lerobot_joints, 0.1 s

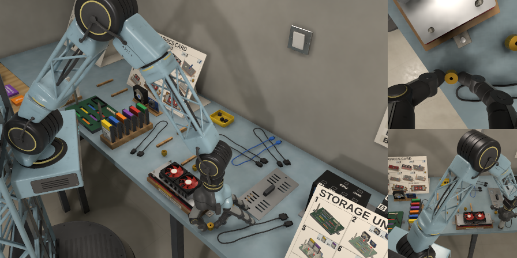R joints 29 33 -7 115 6 32 -37, 544 -334 27, 0 0 -100, 100 -5 0, 18, tips 0 -24 176, 30 124 157, 0 18 178, -30 124 157. Torso joints 434. Base. Camera 275 -1038 983, 23 76 -61, 96 -28 0
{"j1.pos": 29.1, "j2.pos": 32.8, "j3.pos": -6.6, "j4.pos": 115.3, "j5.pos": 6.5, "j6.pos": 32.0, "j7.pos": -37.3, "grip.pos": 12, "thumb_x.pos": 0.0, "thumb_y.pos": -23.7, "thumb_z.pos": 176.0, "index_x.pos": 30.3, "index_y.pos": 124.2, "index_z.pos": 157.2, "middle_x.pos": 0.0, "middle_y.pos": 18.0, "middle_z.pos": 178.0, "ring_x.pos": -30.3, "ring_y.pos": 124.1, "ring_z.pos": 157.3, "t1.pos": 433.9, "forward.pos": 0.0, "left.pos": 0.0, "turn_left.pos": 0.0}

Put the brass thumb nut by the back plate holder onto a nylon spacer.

{"j1.pos": 29.0, "j2.pos": 32.6, "j3.pos": -6.7, "j4.pos": 115.3, "j5.pos": 6.4, "j6.pos": 32.2, "j7.pos": -37.2, "grip.pos": 1, "thumb_x.pos": 0.0, "thumb_y.pos": -17.1, "thumb_z.pos": 173.0, "index_x.pos": 30.3, "index_y.pos": 116.4, "index_z.pos": 163.5, "middle_x.pos": 0.0, "middle_y.pos": 5.8, "middle_z.pos": 173.5, "ring_x.pos": -30.3, "ring_y.pos": 116.3, "ring_z.pos": 163.6, "t1.pos": 434.0, "forward.pos": 0.0, "left.pos": 0.0, "turn_left.pos": 0.0}
